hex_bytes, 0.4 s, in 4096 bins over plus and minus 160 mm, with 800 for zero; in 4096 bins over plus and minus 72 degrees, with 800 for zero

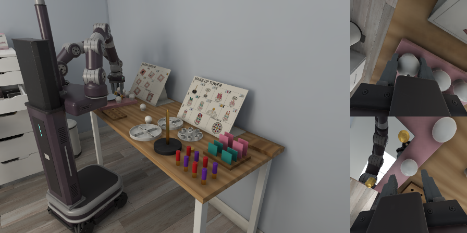R -423 490 1586, 0 100 1, 100 0 -6, 52. L -469 550 1844, 0 100 0, 82 0 -58, 43. Base. Camera 600, 0 40 92, 100 -1 0

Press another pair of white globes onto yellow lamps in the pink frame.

81080B80A80080080072E80E7FD7A78057FD805648800800800
